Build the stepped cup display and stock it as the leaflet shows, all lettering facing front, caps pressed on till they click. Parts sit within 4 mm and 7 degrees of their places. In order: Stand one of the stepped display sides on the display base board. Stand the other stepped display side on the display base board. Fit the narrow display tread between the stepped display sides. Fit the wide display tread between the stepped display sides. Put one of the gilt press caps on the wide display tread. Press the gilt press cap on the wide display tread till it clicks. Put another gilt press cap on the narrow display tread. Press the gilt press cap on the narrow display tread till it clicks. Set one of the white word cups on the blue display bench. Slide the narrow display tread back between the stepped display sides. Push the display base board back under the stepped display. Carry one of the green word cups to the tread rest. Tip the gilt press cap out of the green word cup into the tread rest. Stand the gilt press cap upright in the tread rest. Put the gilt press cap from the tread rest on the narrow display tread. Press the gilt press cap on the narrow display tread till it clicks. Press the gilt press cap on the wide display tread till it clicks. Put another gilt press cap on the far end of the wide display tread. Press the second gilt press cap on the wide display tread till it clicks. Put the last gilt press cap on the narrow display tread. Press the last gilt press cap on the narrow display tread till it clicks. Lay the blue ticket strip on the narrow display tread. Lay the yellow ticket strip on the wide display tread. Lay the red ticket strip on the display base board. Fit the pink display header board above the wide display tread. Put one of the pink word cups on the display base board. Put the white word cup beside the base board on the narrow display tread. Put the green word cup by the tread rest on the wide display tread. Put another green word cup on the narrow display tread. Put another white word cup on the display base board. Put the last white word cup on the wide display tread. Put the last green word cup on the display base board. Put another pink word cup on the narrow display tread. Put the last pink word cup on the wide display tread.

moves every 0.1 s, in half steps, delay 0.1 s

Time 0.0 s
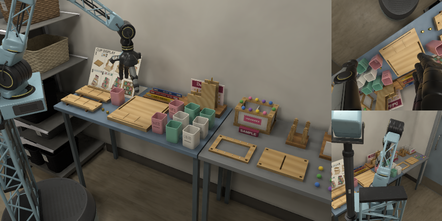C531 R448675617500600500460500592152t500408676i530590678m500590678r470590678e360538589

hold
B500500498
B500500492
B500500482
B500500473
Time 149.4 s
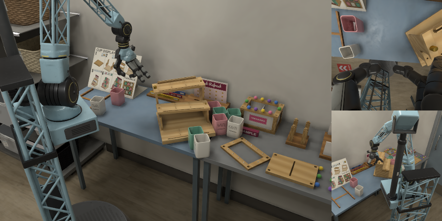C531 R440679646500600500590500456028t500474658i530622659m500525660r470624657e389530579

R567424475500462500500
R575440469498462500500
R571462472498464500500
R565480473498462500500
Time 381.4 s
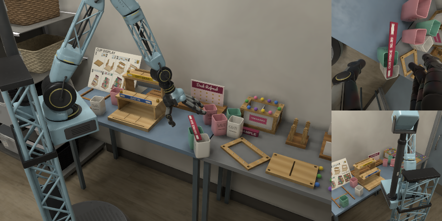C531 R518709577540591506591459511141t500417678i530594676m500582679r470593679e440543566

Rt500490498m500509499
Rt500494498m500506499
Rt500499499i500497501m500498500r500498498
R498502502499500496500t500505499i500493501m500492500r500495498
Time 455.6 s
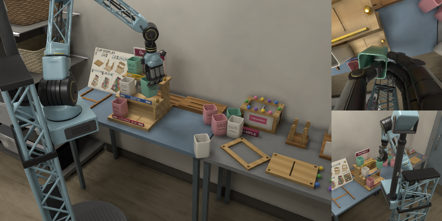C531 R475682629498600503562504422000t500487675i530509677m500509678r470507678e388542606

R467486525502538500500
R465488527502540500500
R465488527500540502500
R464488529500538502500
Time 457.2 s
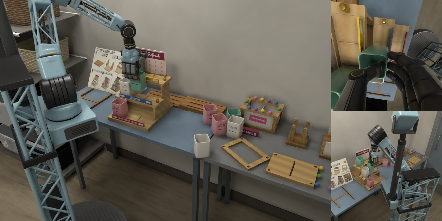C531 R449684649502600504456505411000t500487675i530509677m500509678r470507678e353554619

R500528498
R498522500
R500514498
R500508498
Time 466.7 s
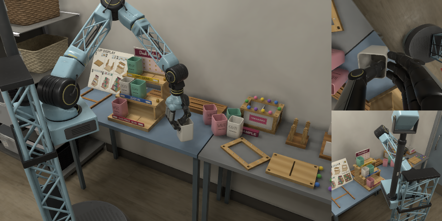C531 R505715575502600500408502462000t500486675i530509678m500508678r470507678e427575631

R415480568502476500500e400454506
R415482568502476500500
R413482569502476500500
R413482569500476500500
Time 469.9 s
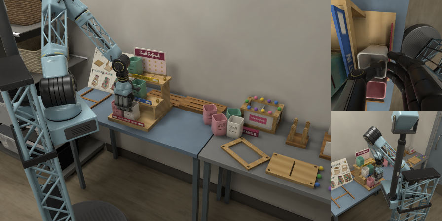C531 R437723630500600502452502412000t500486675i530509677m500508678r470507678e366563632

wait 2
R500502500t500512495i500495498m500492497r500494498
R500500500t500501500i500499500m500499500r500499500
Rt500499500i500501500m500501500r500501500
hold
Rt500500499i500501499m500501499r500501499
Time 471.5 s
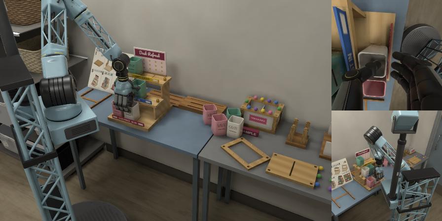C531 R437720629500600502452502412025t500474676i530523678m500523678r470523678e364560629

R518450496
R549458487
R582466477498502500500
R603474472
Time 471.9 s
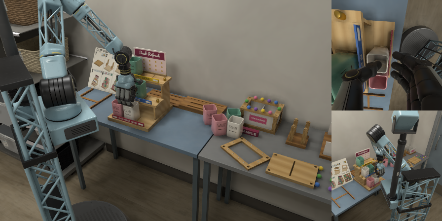C531 R446710627501600502452502412025t500474676i530523678m500523678r470523678e367557625

R609482471
R611488468e582522527
R612492466
R611496468498502500500
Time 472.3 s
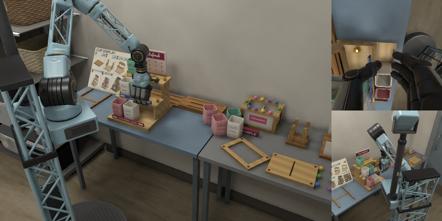C531 R466708621500600502452502412025t500474676i530523678m500523678r470523678e380559629

R611496468
R611498468
R611498468e588534510
R611498468
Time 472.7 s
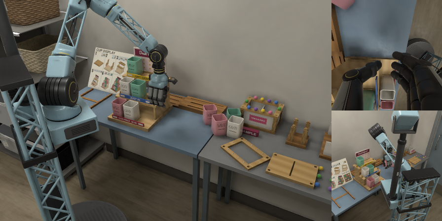C531 R493707614500600501451501413025t500474676i530523678m500523678r470523678e404567633

R611498468
R611498468
R613500468500502500500
R611500468e586544494
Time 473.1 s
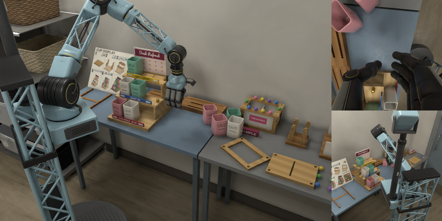C531 R513706608500600501451501413025t500474676i530523678m500523678r470523678e418573633

R611500470e583544490
R611498470e584542482
R611498468e584542476
R611500468500502498500
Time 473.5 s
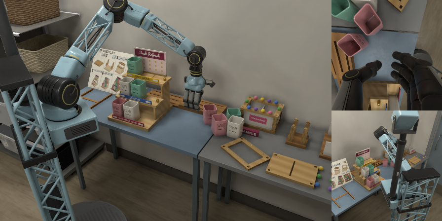C531 R537706602499600500450500413025t500474676i530523678m500523678r470523678e437582631

R611502468
R611504468
R611508468
R611512470502502498500
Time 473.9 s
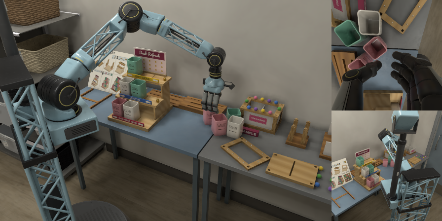C531 R560706596499600500450499414025t500474676i530523678m500523678r470523678e455593624

R609518471e582566450
R593528473e571566456
R570538480
R541540490
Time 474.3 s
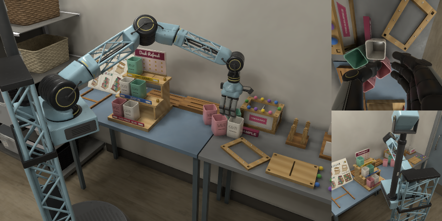C531 R583712589499600500449499414025t500474676i530523678m500523678r470523678e475610612

R516540498
R502532502
R498518500
R500508500
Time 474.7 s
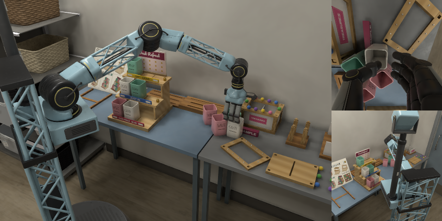C531 R585719589500600500449500414025t500474676i530523678m500523678r470523678e478614611

hold
hold
hold
R498518498i500499500
R498538498t500504500i500495500m500497500r500497500
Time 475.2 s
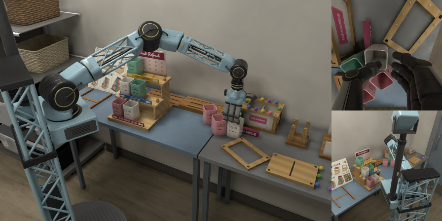C531 R585719589500600500449500414025t500474676i530523678m500523678r470523678e478614611

R498546498t500505500m500496500r500496500
R500538500i500495500r500496500
R500524500t500505500i500494500m500496500r500496500
R500514500t500505500i500494500m500496500r500496500
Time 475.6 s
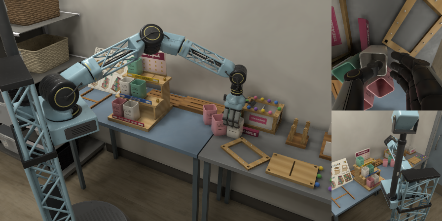C531 R585727589500600500449500414018t500478676i530518678m500520678r470520678e479618611

Rt500505500i500494499m500496500r500496500
Rt500505500i500494499m500496500r500496500
Rt500505500i500495500m500496500r500496500
Rt500505500i500496500m500496500r500496500
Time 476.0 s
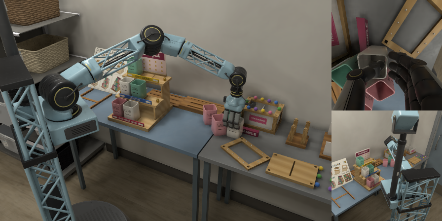C531 R585729589500600500449500414008t500483676i530512678m500515678r470515678e479619611

Rt500499500i500501500m500496500r500496500
Rt500499500m500496500r500496500
Rm500496500r500496500
Rt500501500m500501500r500499500
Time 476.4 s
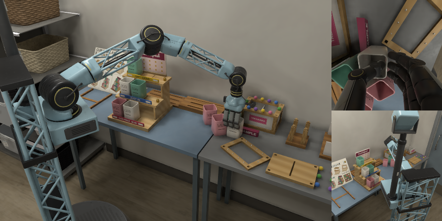C531 R585729589500600500449500414003t500484676i530511678m500511678r470511678e479619611

R498498500t500510496i500495498m500496498r500496498
R495490495t500519491i500490496m500492496r500492496e499498504
R492478487t500525487i500486494m500487494r500488494
R492462485
R494446489
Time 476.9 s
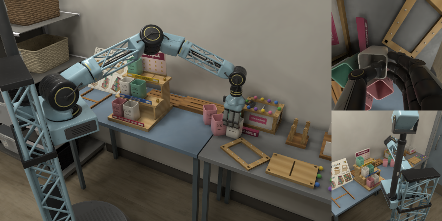C531 R584727587500600500449500414000t500487675i530509677m500509677r470509677e478616611

R499420496i500488495
R500402500
R500400498e484458498
R498416498e486468500
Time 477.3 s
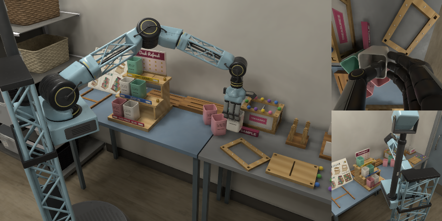C531 R583712586500600500449500414000t500487675i530509677m500509677r470509677e476608611

R491436507e484468502
R480442517
R456444532
R436442547
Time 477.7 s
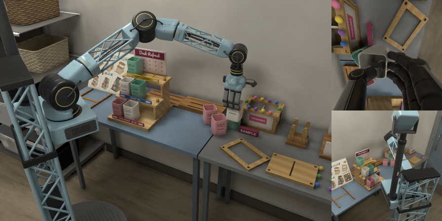C531 R580696588500600500449500414000t500487675i530509677m500509677r470509677e469598613

R421446557
R415450558502498500500e417442544
R415456560
R414458560
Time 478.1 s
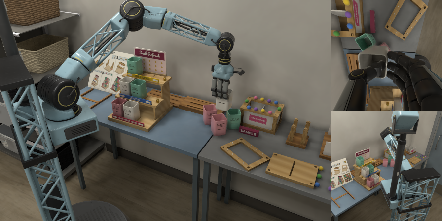C531 R564686600501600501450502414000t500487675i530509677m500509677r470509677e451585622

R414460562500500500500
R412462563
R412462563e411460525
R414462560502498500500e410464523
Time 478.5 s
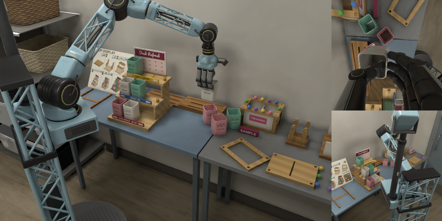C531 R548679611502600502450502414000t500487675i530509677m500509677r470509677e437577626

R414464562e411464516
R414464562e413462510
R414464562e412466506
R412464563e411468502
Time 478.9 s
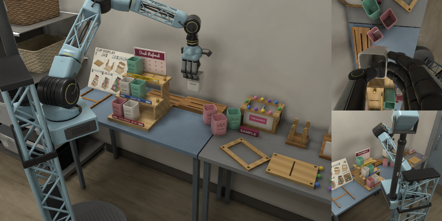C531 R530672624502600503450503413000t500487675i530509677m500509677r470509677e418569630

R412466561502498500500e411470500
R412466563
R412466563
R412468563
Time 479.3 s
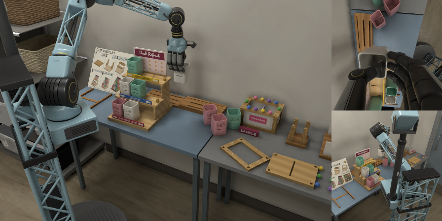C531 R511665637503600503451504413000t500487675i530509677m500509677r470509677e399562630

R412470563502500500500
R412474563e422486491
R412480563502498502500e424492492
R415490560
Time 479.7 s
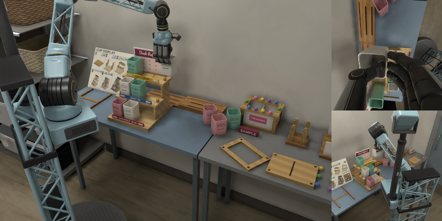C531 R492659650503600504451505413000t500487675i530509677m500509677r470509677e381558627

R436508545
R459524528502500500500i500487494
R484532512
R494530503
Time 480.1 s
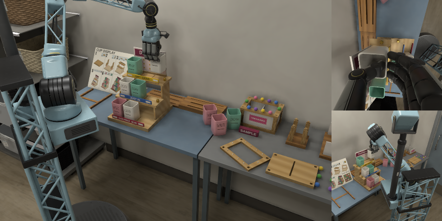C531 R479660660503600505452505413000t500487675i530509677m500509677r470509677e370558627

R500520498
R502512500
R502506500
R500504500
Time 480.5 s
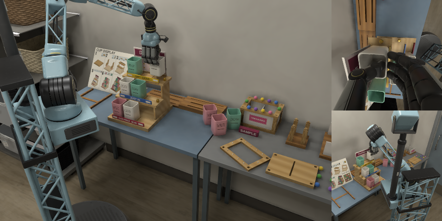C531 R478665660503600505452506413000t500487675i530509677m500509677r470509677e370560628

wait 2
R500498498
hold
R500500500
R500506502500500500500
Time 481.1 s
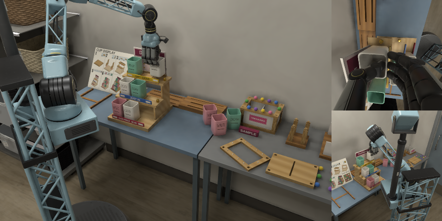C531 R478666660503600505452506413000t500487675i530509677m500509677r470509677e370560629

R503514504498500502500
R502520502
R500524500498500500500
R497520496
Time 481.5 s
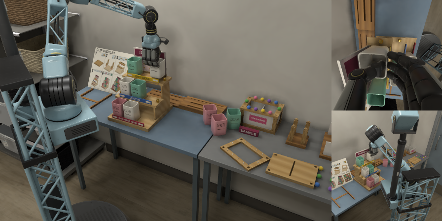C531 R478670661501600504452504413000t500487675i530509677m500509677r470509677e372562631

R498514498
R500510498
R500506498
hold
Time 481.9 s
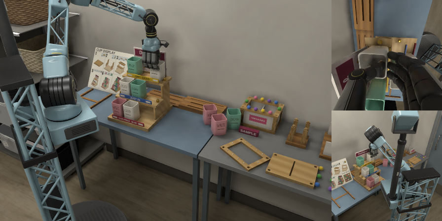C531 R478673661502600503452503412000t500487675i530509677m500509677r470509677e372563632

R500500500
hold
hold
R500502498
R500504498
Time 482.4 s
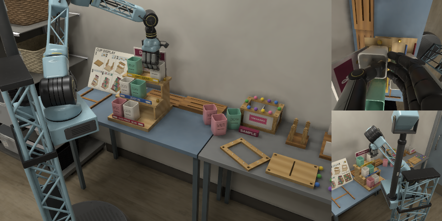C531 R478673661502600503452504413000t500487675i530509677m500509677r470509677e372563632

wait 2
R500502500t500512495i500493497m500494498r500495498
R500500500t500499500i500499500m500499500r500499500
Ri500501500m500501500r500501500
hold
Rt500500499i500501500m500501500r500501500
Rt500499500i500501500m500501500r500501500
Rt500495500i500506500m500506500r500505500
Rt500490500i500512500m500512500r500511500
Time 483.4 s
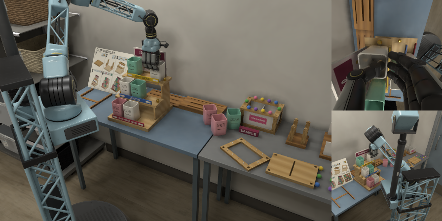C531 R478674661502600503452504413005t500484675i530512677m500512677r470512677e372563632

Rt500490500r500511500
Rt500494501i500507501m500507501r500508501
R500498498
R500480498t500499500
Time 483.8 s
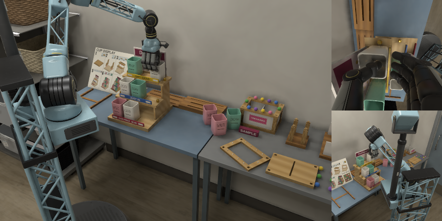C531 R478674661502600503452504413023t500475676i530522678m500522678r470522678e372563632

R500458500e495490491
R508452497500498502500e499490490
R517460492498496502500e511492492
R546480480498494500500
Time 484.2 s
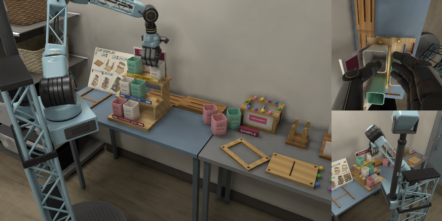C531 R479666660501600503452504412024t500475676i530523678m500523678r470523678e371561630

R574496467500492500500
R593514457500490500500
R599524454500488500500
R597530454500488500500e591524516
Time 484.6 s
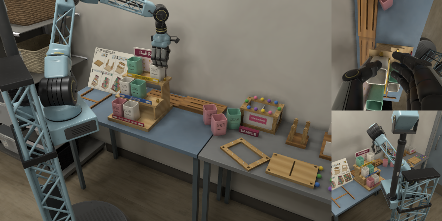C531 R497667652501600503459503409025t500475676i530523678m500523678r470523678e388562631

R595534455500490500500e591530514
R595538455500490500500e590532510
R595538457500488500500
R595538457500488498500
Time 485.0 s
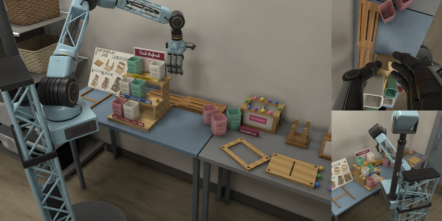C531 R514673644500600502466502406025t500475676i530523678m500523678r470523678e403567633

R595540457500490498500
R593540455500490498500
R593540455500488500500e590544492
R593540457500488500500e589548490
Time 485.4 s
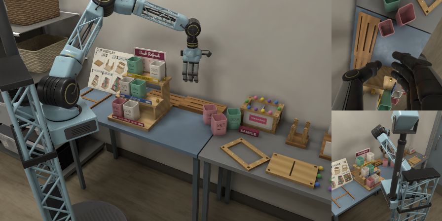C531 R534682635500600501474501404025t500475676i530523678m500523678r470523678e423575633

R593540457500490498500e589548484
R593540457500490498500e588546478
R593540455502488498500e587550474
R593542457502488498500
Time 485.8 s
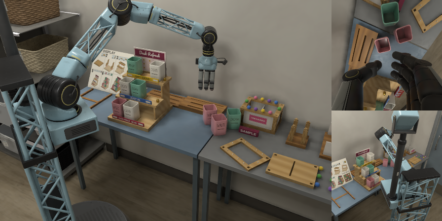C531 R556691625499600501483501401025t500475676i530523678m500523678r470523678e447588628

R593544457500490498500
R591546459500490498500
R591550459500488498500
R587554460502488498500
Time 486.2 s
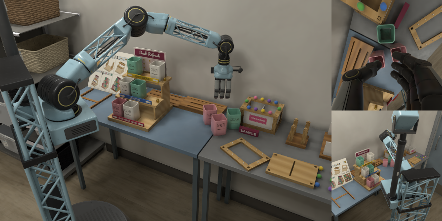C531 R574699617499600500490500401025t500475676i530523678m500523678r470523678e461598622

R584556462502490498500
R567558471502490498500
R546556482500492498500e539558474
R521548493e519542493
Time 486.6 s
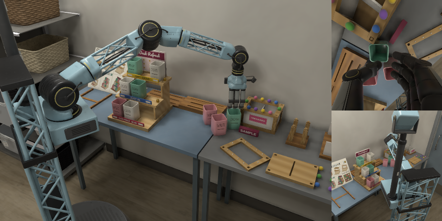C531 R589711610499600500498500400025t500475676i530523678m500523678r470523678e477613611

R506538499502498498500
R500526500
R500518500
hold
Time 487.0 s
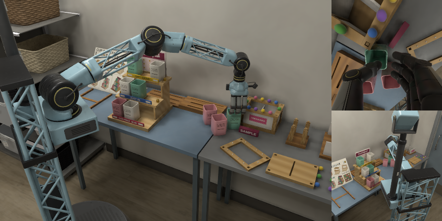C531 R591718609499600500499500400025t500475676i530523678m500523678r470523678e480619610

hold
hold
hold
R498520498500502500500i500499500m500499500r500499500
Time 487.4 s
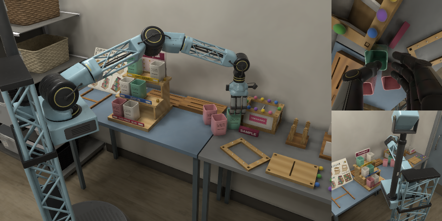C531 R591719609500600500499500400025t500475676i530523678m500523678r470523678e480620610

R495540497500504498500t500504500i500495500m500495500r500495500
R495546497
R498536498t500504500i500495500m500495500r500495500
R498524498t500504500i500495500m500495500r500495500
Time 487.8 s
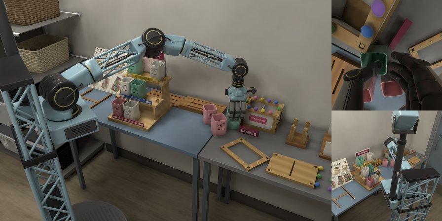C531 R591726609500600500497500400018t500477676i530519678m500519678r470519678e480622611

R500516500t500504500i500495500m500495500r500495500
Rt500504500i500495500m500495500r500495500
R500500500t500504500i500495500m500494500r500494500
Rt500504500i500495500m500495500r500494500
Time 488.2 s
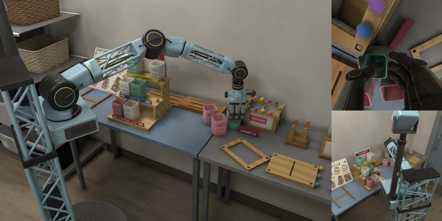C531 R591729609501600500498500400008t500482676i530513678m500513678r470513678e481624611

Rt500504501i500495500m500494500r500494500
Rt500504501i500495500r500499500
Rt500504499i500498499m500497499r500497499
Rt500513493i500494496m500493496r500492496
Rt500521488i500489494m500488494r500487494
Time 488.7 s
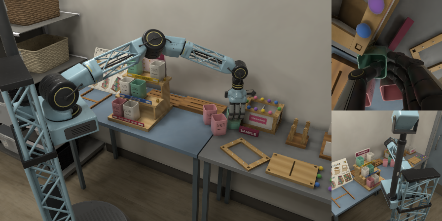C531 R591729608501600500498500400001t500485677i530509679m500509679r470510679e481624611

R498500500t500523487i500487494m500487493r500485493
R494492499t500523488m500486494
R487482496
R487468496
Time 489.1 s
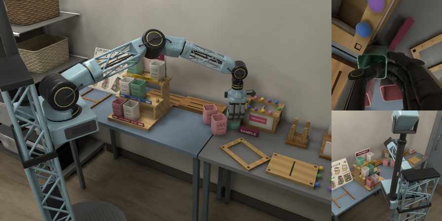C531 R590729608500600500498500400000t500486675i530508677m500508678r470508678e480623611

R492456497e489476508
R498432500
R498416500
R500410500
